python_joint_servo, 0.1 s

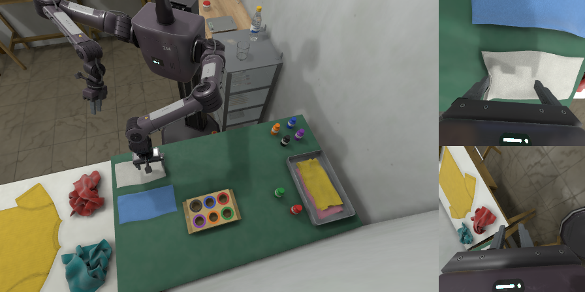R joints 139 60 -132 140 -71 -13 -111, 433 -245 125, 49 -9 -87, -87 -11 -48, 28. L joints 103 21 -114 78 -71 16 2, 567 106 38, 3 -5 -100, 56 -82 6, 100. Torso joints 705. Base. Camera 832 518 996, -44 -14 -89, -35 93 3
right.servo_j([2.427, 1.042, -2.296, 2.441, -1.243, -0.235, -1.940])
right.gripper.move(0.028)
left.servo_j([1.804, 0.367, -1.982, 1.359, -1.235, 0.274, 0.031])
left.gripper.move(0.100)
torso.move(0.705)
base.move(0.000, 0.000, 0.000)

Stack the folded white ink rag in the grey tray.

left.servo_j([1.793, 0.359, -1.985, 1.348, -1.228, 0.270, 0.030])
left.gripper.move(0.090)
base.move(0.000, 0.000, -0.001)
